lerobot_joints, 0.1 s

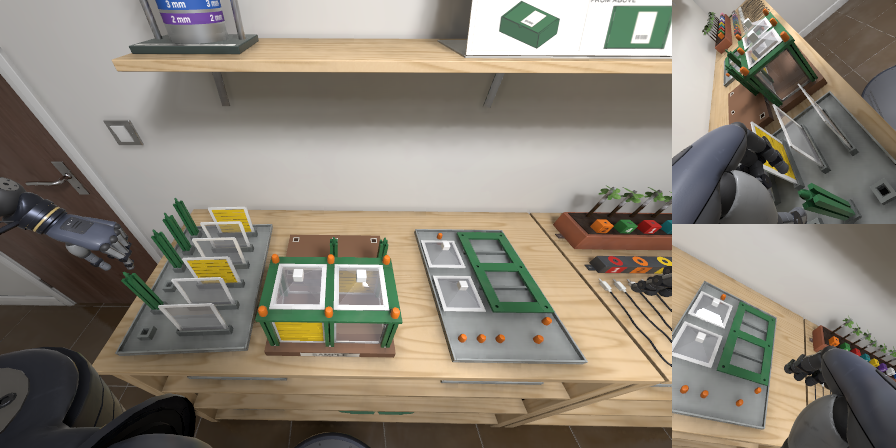R joints 43 99 -32 131 79 -65 41, 421 -370 350, 0 0 -100, 100 0 0, 96, tips 15 -12 123, 21 106 124, 4 106 125, -13 107 122, -28 104 102. L joints 76 101 -92 71 135 -85 -107, 301 619 220, 1 -1 -100, -35 94 -1, 23, tips 15 -21 124, 15 -74 126, 6 -43 74, -10 -41 66, -22 -39 60. Torso joints 837. Base. Head 18 44. Camera 128 26 693, 68 22 -70, 31 -95 0
{"right_j1.pos": 42.7, "right_j2.pos": 98.7, "right_j3.pos": -31.8, "right_j4.pos": 131.4, "right_j5.pos": 78.6, "right_j6.pos": -64.9, "right_j7.pos": 41.1, "right_grip.pos": 100, "right_thumb_x.pos": 15.0, "right_thumb_y.pos": -12.1, "right_thumb_z.pos": 123.1, "right_index_x.pos": 21.1, "right_index_y.pos": 105.7, "right_index_z.pos": 124.2, "right_middle_x.pos": 4.0, "right_middle_y.pos": 106.3, "right_middle_z.pos": 125.3, "right_ring_x.pos": -12.5, "right_ring_y.pos": 106.7, "right_ring_z.pos": 121.6, "right_little_x.pos": -28.2, "right_little_y.pos": 104.4, "right_little_z.pos": 102.2, "left_j1.pos": 76.1, "left_j2.pos": 101.0, "left_j3.pos": -92.1, "left_j4.pos": 71.3, "left_j5.pos": 134.7, "left_j6.pos": -84.9, "left_j7.pos": -107.0, "left_grip.pos": 24, "left_thumb_x.pos": 15.3, "left_thumb_y.pos": -20.5, "left_thumb_z.pos": 124.1, "left_index_x.pos": 15.4, "left_index_y.pos": -74.0, "left_index_z.pos": 125.7, "left_middle_x.pos": 5.9, "left_middle_y.pos": -43.0, "left_middle_z.pos": 74.2, "left_ring_x.pos": -10.1, "left_ring_y.pos": -40.7, "left_ring_z.pos": 65.5, "left_little_x.pos": -21.7, "left_little_y.pos": -38.9, "left_little_z.pos": 59.7, "t1.pos": 837.4, "forward.pos": 0.0, "left.pos": 0.0, "turn_left.pos": 0.0, "pan.pos": 18.1, "tilt.pos": 44.1}

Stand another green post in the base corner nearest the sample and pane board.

{"right_j1.pos": 42.7, "right_j2.pos": 98.6, "right_j3.pos": -31.7, "right_j4.pos": 131.4, "right_j5.pos": 78.6, "right_j6.pos": -65.0, "right_j7.pos": 41.2, "right_grip.pos": 100, "right_thumb_x.pos": 14.9, "right_thumb_y.pos": -12.0, "right_thumb_z.pos": 123.1, "right_index_x.pos": 21.1, "right_index_y.pos": 105.6, "right_index_z.pos": 124.3, "right_middle_x.pos": 3.9, "right_middle_y.pos": 106.3, "right_middle_z.pos": 125.3, "right_ring_x.pos": -12.6, "right_ring_y.pos": 106.7, "right_ring_z.pos": 121.6, "right_little_x.pos": -28.2, "right_little_y.pos": 104.3, "right_little_z.pos": 102.2, "left_j1.pos": 75.9, "left_j2.pos": 100.9, "left_j3.pos": -92.3, "left_j4.pos": 71.3, "left_j5.pos": 134.7, "left_j6.pos": -84.5, "left_j7.pos": -107.1, "left_grip.pos": 24, "left_thumb_x.pos": 15.3, "left_thumb_y.pos": -20.3, "left_thumb_z.pos": 124.2, "left_index_x.pos": 15.3, "left_index_y.pos": -73.8, "left_index_z.pos": 125.7, "left_middle_x.pos": 5.8, "left_middle_y.pos": -43.3, "left_middle_z.pos": 73.7, "left_ring_x.pos": -10.1, "left_ring_y.pos": -40.6, "left_ring_z.pos": 65.0, "left_little_x.pos": -21.4, "left_little_y.pos": -38.8, "left_little_z.pos": 59.8, "t1.pos": 837.4, "forward.pos": 0.0, "left.pos": 0.0, "turn_left.pos": 0.0, "pan.pos": 18.0, "tilt.pos": 44.1}
